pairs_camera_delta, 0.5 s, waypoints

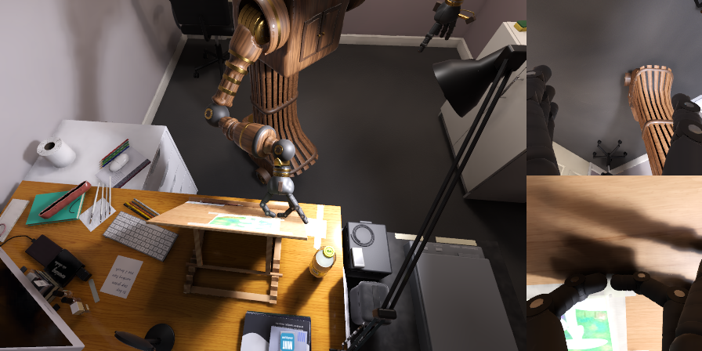R 50 147 930, -8 99 8, 99 9 -8, 3, tips 0 -16 130, 23 95 136, 0 4 127, -23 95 136. L 686 -546 1092, 3 52 85, -78 55 -31, 126, tips 0 76 145, 23 -74 147, 0 -74 147, -23 -74 147. Camera 1752, -3 -52 -85

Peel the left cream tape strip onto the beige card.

R: position x=+2 y=+2 z=-1 rotation rx=-0.1 ry=+0.3 rz=+0.5 grip=+29 thumb thumb_x=+0 thumb_y=-10 thumb_z=-1 index index_x=+0 index_y=+4 index_z=-3 middle middle_x=+0 middle_y=+20 middle_z=+3 ring ring_x=+0 ring_y=+7 ring_z=-7 | L: position x=+1 y=+1 z=-1 rotation rx=+0.1 ry=+0.0 rz=+0.0
